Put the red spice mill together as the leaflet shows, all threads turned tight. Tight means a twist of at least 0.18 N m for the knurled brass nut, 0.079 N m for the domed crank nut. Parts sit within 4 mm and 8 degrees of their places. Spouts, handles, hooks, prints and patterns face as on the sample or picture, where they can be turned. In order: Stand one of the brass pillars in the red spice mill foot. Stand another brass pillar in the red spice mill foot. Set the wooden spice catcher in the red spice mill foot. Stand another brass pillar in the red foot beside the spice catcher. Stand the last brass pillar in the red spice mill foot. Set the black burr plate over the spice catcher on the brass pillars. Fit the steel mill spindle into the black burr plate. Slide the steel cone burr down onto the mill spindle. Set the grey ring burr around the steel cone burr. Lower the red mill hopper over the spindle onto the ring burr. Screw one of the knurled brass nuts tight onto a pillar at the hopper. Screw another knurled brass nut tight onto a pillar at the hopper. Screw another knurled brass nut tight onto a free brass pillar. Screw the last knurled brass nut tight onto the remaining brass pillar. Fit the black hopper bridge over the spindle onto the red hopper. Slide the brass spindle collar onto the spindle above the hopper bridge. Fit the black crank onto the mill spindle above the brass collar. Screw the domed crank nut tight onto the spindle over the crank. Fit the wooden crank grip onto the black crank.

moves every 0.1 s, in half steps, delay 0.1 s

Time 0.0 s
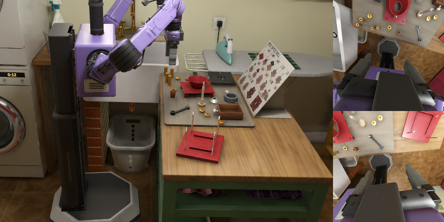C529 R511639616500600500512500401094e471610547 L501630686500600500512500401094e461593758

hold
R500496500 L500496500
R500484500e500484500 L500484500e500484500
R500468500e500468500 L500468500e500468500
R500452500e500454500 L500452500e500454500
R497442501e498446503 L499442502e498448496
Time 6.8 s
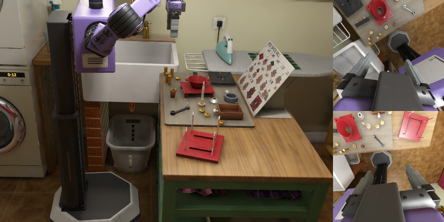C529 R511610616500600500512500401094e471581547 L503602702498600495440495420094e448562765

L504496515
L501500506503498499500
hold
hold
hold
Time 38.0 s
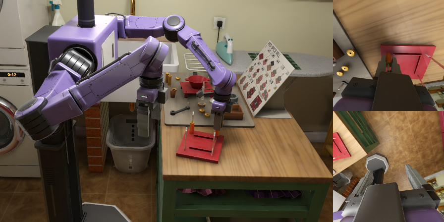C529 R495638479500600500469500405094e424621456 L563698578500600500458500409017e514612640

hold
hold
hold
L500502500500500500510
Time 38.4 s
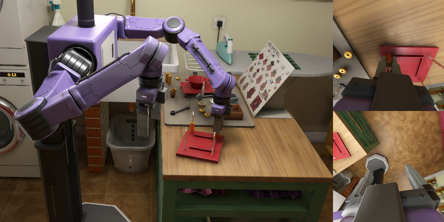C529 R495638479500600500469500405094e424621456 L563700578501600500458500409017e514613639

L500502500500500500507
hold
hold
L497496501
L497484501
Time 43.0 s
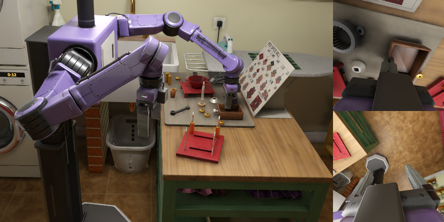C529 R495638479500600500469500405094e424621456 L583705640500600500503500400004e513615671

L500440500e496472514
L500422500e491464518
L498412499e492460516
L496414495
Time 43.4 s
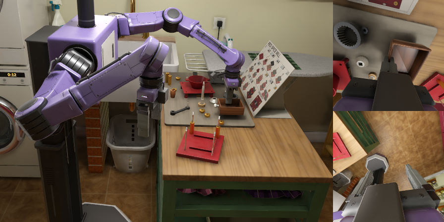C529 R495638479500600500469500405094e424621456 L583696640500600500503500400004e512611673

L487422479499502502500
L476434460499504502500
L462450431500508500500
L447462407500512500500e498464482
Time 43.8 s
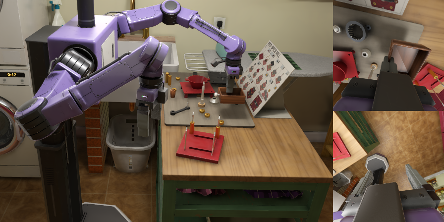C529 R495638479500600500469500405094e424621456 L581681636500600500502500400004e510602675

L434472386500516500500e502470472
L429478375499518502500e504474462
L428480370499518502500e506476451
L427482372499516502500e507478442
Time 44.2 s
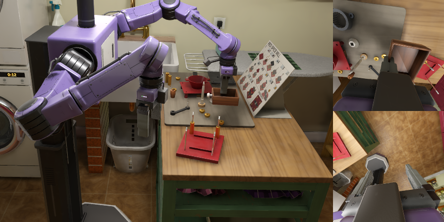C529 R495638479500600500469500405094e424621456 L570675617501600500493500400004e509596670

L427480372500516500500e505478436
L428482374500516500500e504482430
L432482382500516500500e501486431
L439484394499514502500e500490435
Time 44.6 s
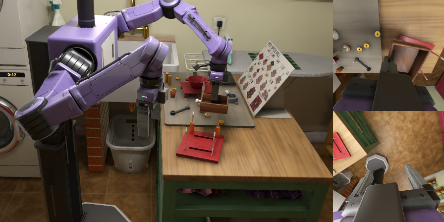C529 R495638479500600500469500405094e424621456 L557672593500600501483501402004e510592659

L454494418497512501500
L469504446497508501500
L485514473
L495516489
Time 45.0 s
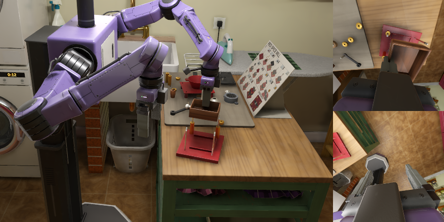C529 R495638479500600500469500405094e424621456 L547671577500600500475500403004e510591648

L500514500500500500500
hold
L499504502
hold
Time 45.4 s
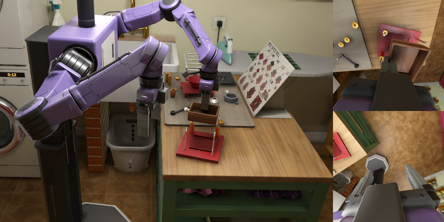C529 R495638479500600500469500405094e424621456 L547673576500600500474500403004e510592647

hold
L500500500
hold
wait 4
L497514501
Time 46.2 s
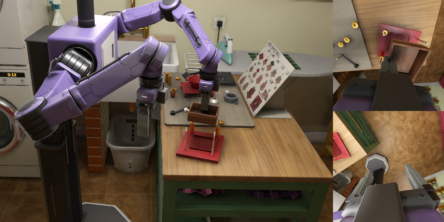C529 R495638479500600500469500405094e424621456 L547673576500600500474500403004e511592647

L494532501501500498500
L494558501e508526491
L497576501501500498500e512540489
L499590502e515552488
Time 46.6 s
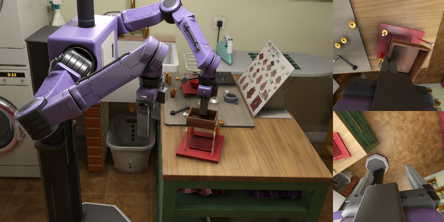C529 R495638479500600500469500405094e424621456 L546680576500600501474501403004e511594646

L499594502
L500582500
L500564500
L500544500
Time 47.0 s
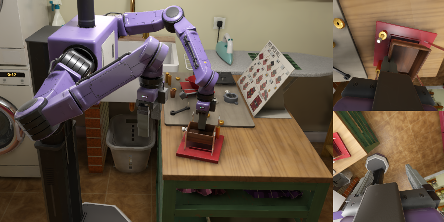C529 R495638479500600500469500405094e424621456 L546697576501600501474501403004e513603643

L500532500
L503522499
L503518499
L503510499
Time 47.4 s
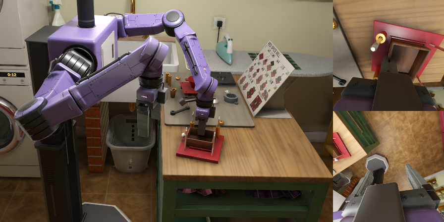C529 R495638479500600500469500405094e424621456 L546703576501600501475501403004e514607641

hold
hold
hold
L502504501503500499518
hold
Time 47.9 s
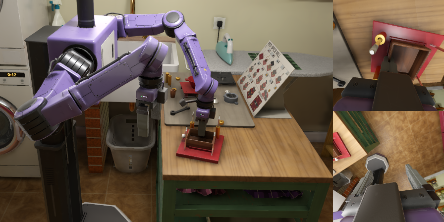C529 R495638479500600500469500405094e424621456 L546703576500600500474500403004e514607641

hold
hold
L499496502
L499480502
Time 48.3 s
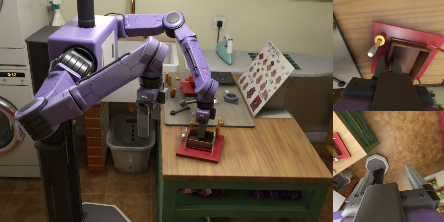C529 R495638479500600500469500405094e424621456 L547704576500600501474501403022e514608641

L499462502e498480513
L500432500e497468519
L500412500
L500396500
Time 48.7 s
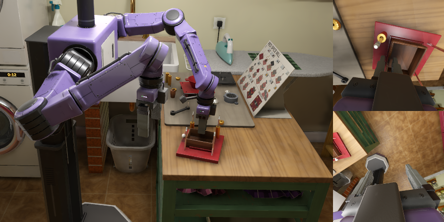C529 R495638479500600500469500405094e424621456 L546698576501600501474502403022e514604642

L498398506
L491420535500508500500e487452549
L483450573500516500500e487464583
L472478614499524502500e485476615
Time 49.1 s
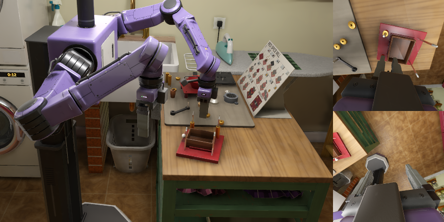C529 R495638479500600500469500405094e424621456 L546680577501600501473502404022e511594647

L467496639499528502500e476484633
L468506652501530503500e466498641
L471510654502530501500e454510640
L478510654502532501500e443520638
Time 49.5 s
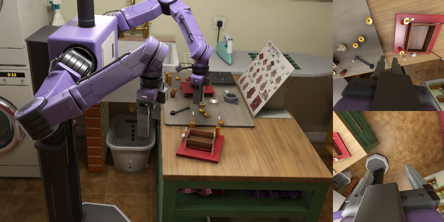C529 R495638479500600500469500405094e424621456 L541677600501600500458501409022e507590671

L484510653502532501500e434528631
L489512656502532501500e424536625
L492512656502532501500e414542613
L491510658502532501500e405550605
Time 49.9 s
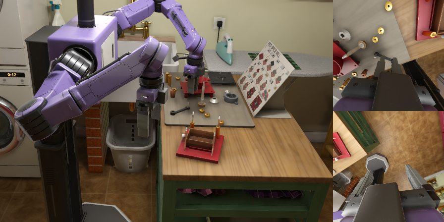C529 R495638479500600500469500405094e424621456 L538679628501600500441501420022e495595696

L486510657502532501500e399562593
L480510655502530501500
L474512656502528501500
L467510654502528501500
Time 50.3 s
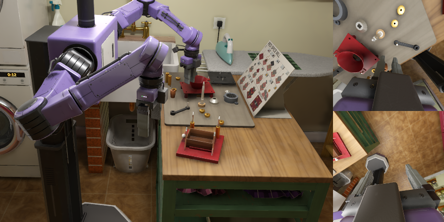C529 R495638479500600500469500405094e424621456 L536680657501600499426500433022e476606714

L459510651503528502500
L450510647503530502500
L442510644503530502500
L434510641502530501500
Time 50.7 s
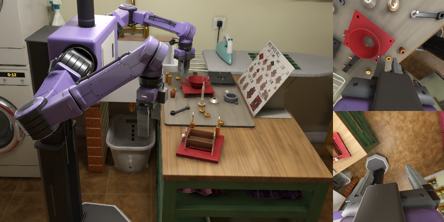C529 R495638479500600500469500405094e424621456 L529681684501600499415500448022e454622722

L427512637502530501500
L428520625503528502500
L435528608503524502500
L456542569503516502500
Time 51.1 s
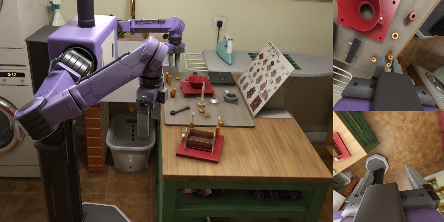C529 R495638479500600500469500405094e424621456 L517683708501600499406501465022e433637720

L477552535
L492544512
L498526503
L499510502
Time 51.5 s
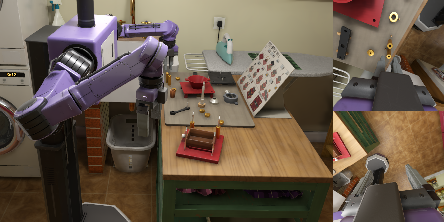C529 R495638479500600500469500405094e424621456 L511691717500600500404500471022e427643717

hold
hold
hold
hold
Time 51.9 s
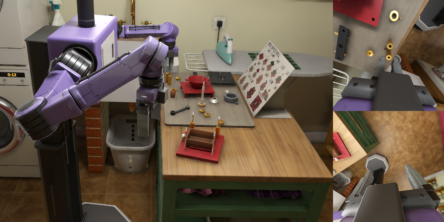C529 R495638479500600500469500405094e424621456 L511692718500600500404500471022e427643717

L498518499500500500510
L497534498e497516493
L498546499e498520492
L500544500
L500530500
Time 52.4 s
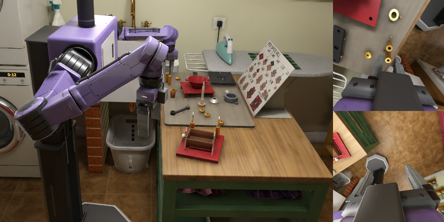C529 R495638479500600500469500405094e424621456 L511697717500600500404500471032e427645716

hold
hold
hold
L500500500500500500468
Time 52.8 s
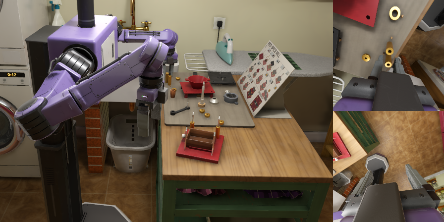C529 R495638479500600500469500405094e424621456 L511701717500600500404500471032e427646716

hold
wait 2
L500498500
L500484500
L500466500
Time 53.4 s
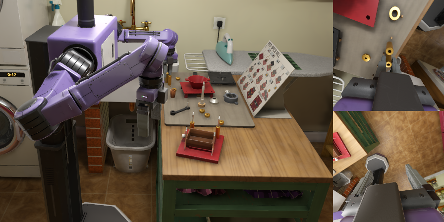C529 R495638479500600500469500405094e424621456 L511701717500600500404500471017e427646716

L500440500
L501424496e505478511
L509420482500502500500e517474514
L522428464499504502500e529468517
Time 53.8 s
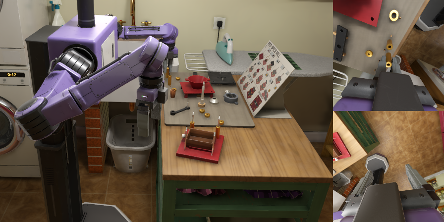C529 R495638479500600500469500405094e424621456 L511692717500600500404500471017e427643717

L543446432499508502500
L561462406500512500500
L569476383500514500500
L569480373498514499500
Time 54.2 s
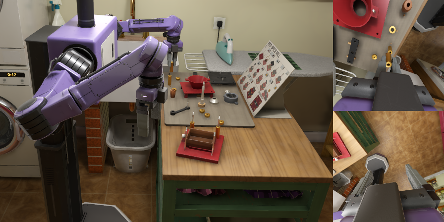C529 R495638479500600500469500405094e424621456 L517681707500600500403500476017e435635721

L562482365498512499500
L554482363498512499500
L543482358498514499500
L534482356498514499500
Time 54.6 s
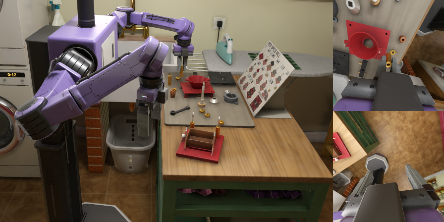C529 R495638479500600500469500405094e424621456 L529678683499600501401499484016e455620722

L524484353498512499500
L518484351498512499500
L509484350498512499500e601436428
L502484350498512499500
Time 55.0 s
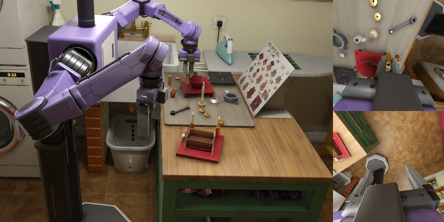C529 R495638479500600500469500405094e424621456 L534675656499600501400500492016e476604714

L493482349498512499500
L485480350498514499500
L474480352497514501500e567460403
L467480352496514499500e559468398
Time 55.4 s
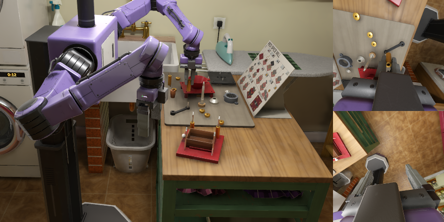C529 R495638479500600500469500405094e424621456 L533672629500600501400500500016e493593697

L464480353497516501500e553474393
L468480353498516499500e546476384
L477480352498516499500e541482378
L487480351498514499500e534490374
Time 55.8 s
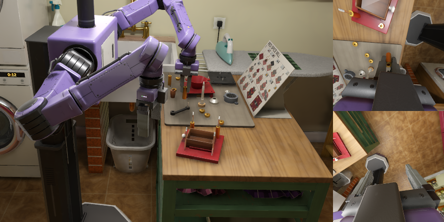C529 R495638479500600500469500405094e424621456 L527668602499600501400499509016e503587677

L498480349497514501500e527500371
L507480350497514501500e519512368
L513480359497514498500e508516373
L514482372497512498500e500520385
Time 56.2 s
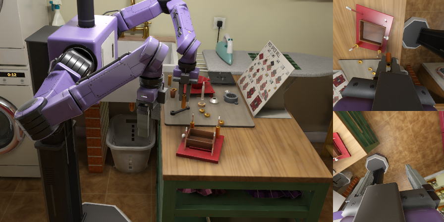C529 R495638479500600500469500405094e424621456 L526665575499600501402499518016e508587653

L513490398497510498500
L509500426
L507510461498504499500
L506514484
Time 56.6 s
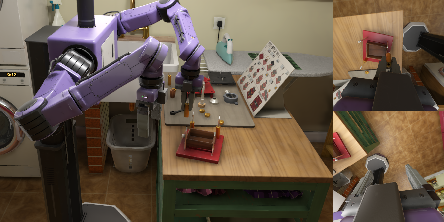C529 R495639479500600500469500405094e424621456 L527663555499600501403499525016e508590634

L506514499
hold
L502504501
hold
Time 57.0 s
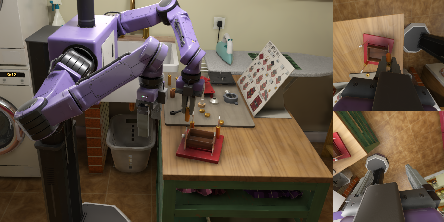C529 R495638479500600500469500405094e424621456 L528666553500600500403500525016e508592632

hold
hold
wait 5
L499510502500500500507
L501522503
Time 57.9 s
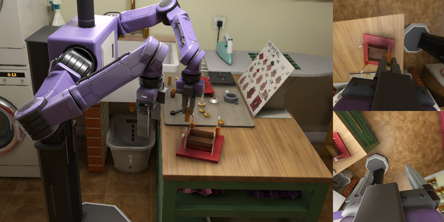C529 R495638479500600500469500405094e424621456 L528666553500600500403500525016e508592632

L501532503
L501532503
L501530503e506516499
L500528500e506518499
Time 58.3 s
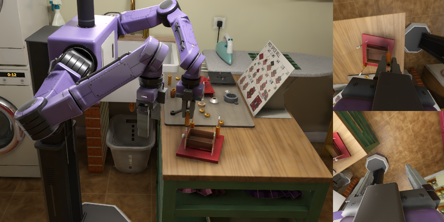C529 R495638479500600500469500405094e424621456 L528671553500600500403500525017e509594632

L500540500e508526496
L500558500e507532493
L500576500e508540488
L500584500e506542487
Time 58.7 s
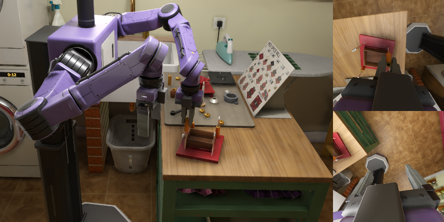C529 R495638479500600500469500405094e424621456 L528679553500600500403499525017e510598631

L499586502e507548486
L499584502e504546486
L499564502e502534489
L500540500e501524491
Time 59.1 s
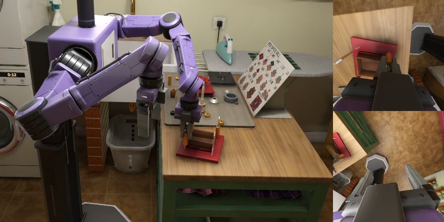C529 R495638479500600500469500405094e424621456 L528694553499600500403499525017e511607628

L500516500
hold
L499502502
hold
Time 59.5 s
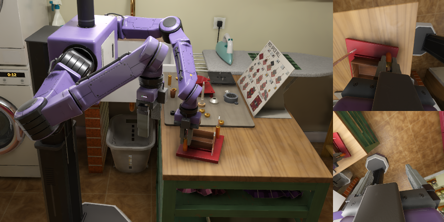C529 R495638479500600500469500405094e424621456 L528700553500600500403500525017e511610627

hold
L500502500500500500510
L500502500500500500507
hold
hold
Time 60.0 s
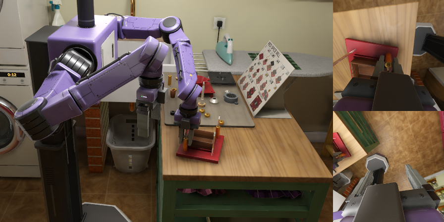C529 R495638479500600500469500405094e424621456 L528700553500600500403500525024e511610627

L499490502
L499474502
L500450500
L500424500
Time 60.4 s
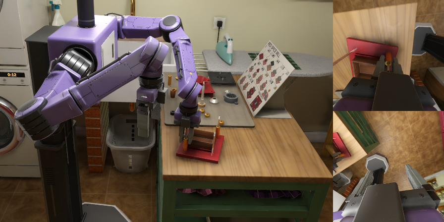C529 R495638479500600500469500405094e424621456 L528697553500600500403500525024e511609628

L501406503e496450517
L500400507e495450521
L497420534502506501500e499454545
L493454579500512500500e506462581
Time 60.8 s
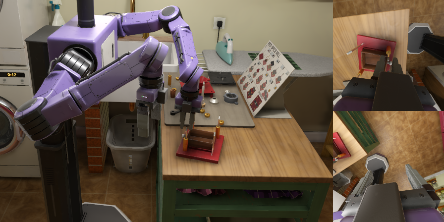C529 R495638479500600500469500405094e424621456 L528681554500600500403500526024e510600631

L489484620500520500500e508472617
L489500645500522500500e504482638
L493506654502524501500e494492641
L498508653502524501500e485502641
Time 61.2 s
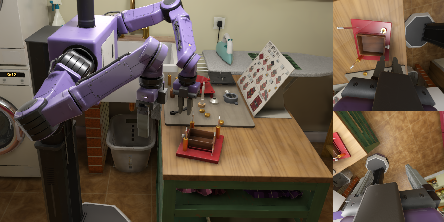C529 R495638479500600500469500405094e424621456 L527677575501600500407501537024e511594650

L505510650502524501500e473510641
L515510650502524501500e463518634
L525510649502524501500e452526632
L531512651502524501500
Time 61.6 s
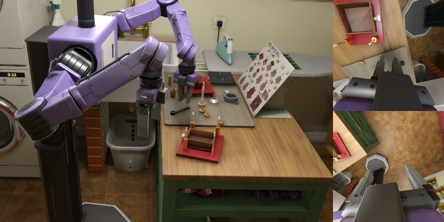C529 R495638479500600500469500405094e424621456 L528678602501600499414501551024e507595676

L529512650502524501500
L524510651502524501500e426536607
L518508652502524501500e419542600
L510510654502522501500e409544593
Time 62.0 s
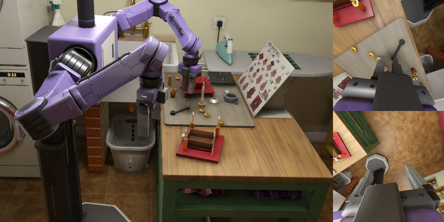C529 R495638479500600500469500405094e424621456 L534680630500600499422501563024e495601698

L503510654503520499500e401542583
L496510654503520499500e396546572
L487508652502520501500
L477508649502522501500
